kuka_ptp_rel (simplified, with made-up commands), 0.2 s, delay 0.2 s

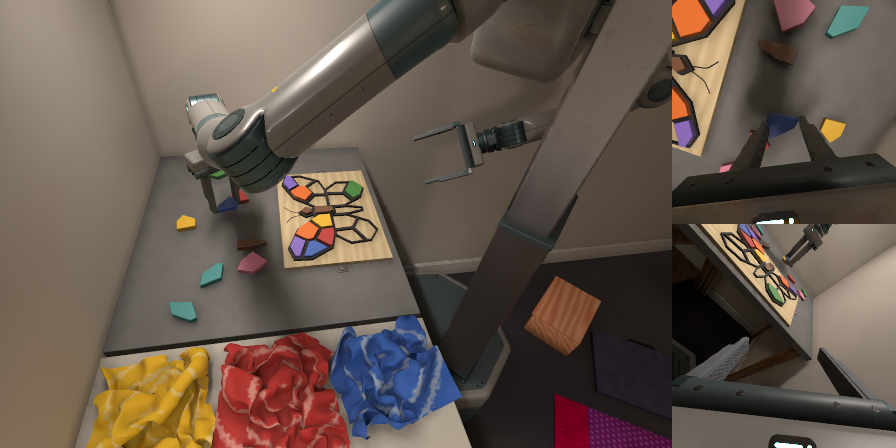R joints -46 23 -25 116 118 -1 12, 233 -85 57, 74 54 -41, 65 -39 66, 128. L joints 32 52 -52 87 57 -76 18, 538 433 42, 1 0 -100, 17 99 0, 56. Torso joints 927. Base. Camera -126 853 691, 42 -59 -69, -78 -62 5

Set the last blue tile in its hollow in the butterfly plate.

R: PTP_REL {A1 -0.01, A2 0.07, A3 -0.08, A4 0.10, A5 0.00, A6 0.12, A7 0.01}
L: PTP_REL {A1 2.07, A2 -2.33, A3 -4.64, A4 3.65, A5 -1.32, A6 -0.99, A7 -8.90}
L: GRIP(49.8)
